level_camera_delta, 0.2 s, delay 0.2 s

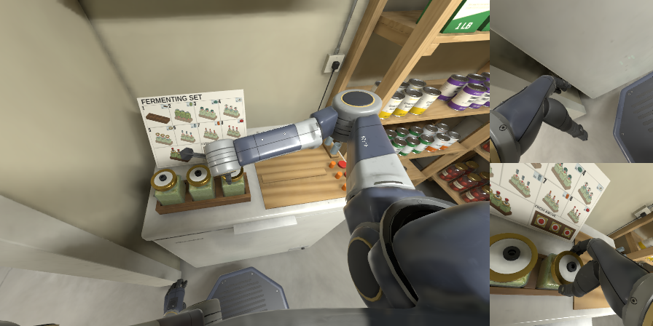R -45 484 348, -1 100 0, 16 0 99, 73, tips 14 4 125, 23 93 126, 6 92 125, -10 43 56, -22 42 51. L -264 962 1, 0 100 0, 24 0 -97, 96, tips 15 12 123, 21 -106 124, 4 -106 125, -13 -107 122, -28 -104 102. Base. Head -14 52. Camera 1483, 0 78 62, 100 0 0

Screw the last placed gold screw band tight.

R498500501499593498485t503529497i499487501m500486499r500500500l501499501 L500500500500500500500 B500500500 E500500
